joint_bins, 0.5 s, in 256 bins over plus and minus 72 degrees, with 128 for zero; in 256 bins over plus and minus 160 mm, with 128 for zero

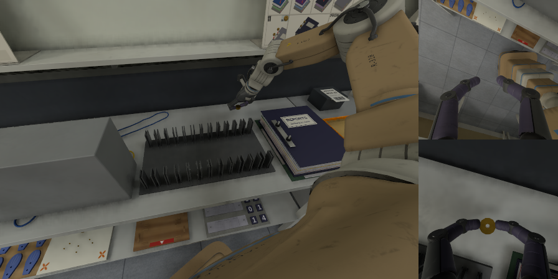R joints -52 128 21 84 -31 6 -136, 521 -533 45, 46 -9 -88, -19 -98 0, 22, tips 0 -21 130, 0 18 130. L joints 164 48 -144 112 -84 40 -136, 318 409 223, 0 0 -100, 0 -100 0, 30, tips 0 24 146, 0 -23 147. Torso joints 416. Base. Head -37 46. Camera 94 -48 480, 56 -41 -72, -60 -80 0

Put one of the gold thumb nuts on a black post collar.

151 121 119 142 114 121 127 14 128 128 128 128 128 128 128 128 128 128 128 128 128 61 128 128 128 128 128 128 128 128 128 128 128 128
